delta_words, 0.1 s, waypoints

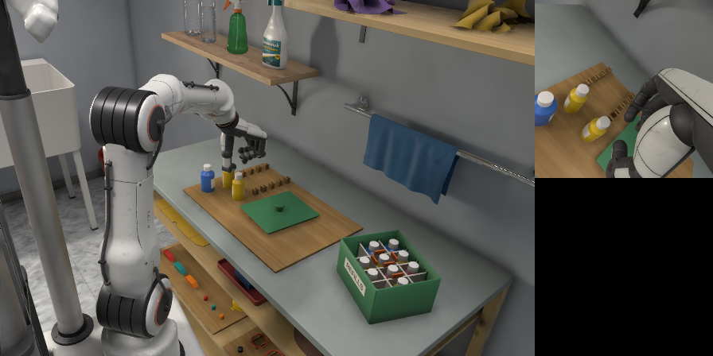R -60 644 1190, 1 100 0, 58 0 82, 19, tips 24 38 155, 24 96 157, 9 62 106, -14 57 94, -31 55 84. Base. Camera 787, 2 50 87, 100 -4 0

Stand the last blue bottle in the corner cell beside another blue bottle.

R left 80 down 10 away 60 ccw 1 close 1t500499500i501500500m500500500r500500500l501500499 B500499500
